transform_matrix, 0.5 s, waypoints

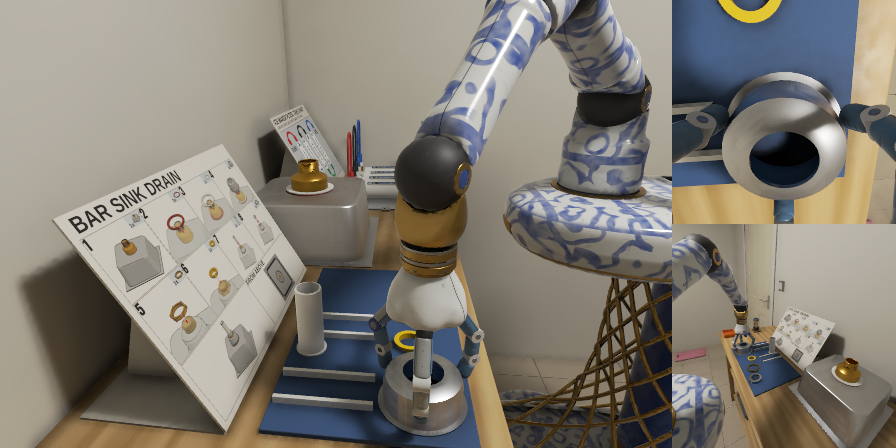R 405 446 844, 0 0 -100, -82 57 0, 92, tips 0 -54 146, 48 27 147, -46 27 146. Base. Camera 433 873 1202, 15 -92 -35, -99 -15 -4
matrix: -0.566 -0.824 0.000 0.405 -0.824 0.566 0.004 0.446 -0.003 0.002 -1.000 0.844; gripper: 0.092; thumb: 0.000 -0.054 0.146; index: 0.048 0.027 0.147; middle: -0.046 0.027 0.146
base: 0.000 0.000 0.000

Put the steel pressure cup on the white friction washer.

matrix: -0.566 -0.824 0.001 0.406 -0.824 0.566 0.004 0.445 -0.004 0.002 -1.000 0.866; gripper: 0.075; thumb: 0.000 -0.043 0.145; index: 0.031 0.017 0.145; middle: -0.029 0.017 0.144
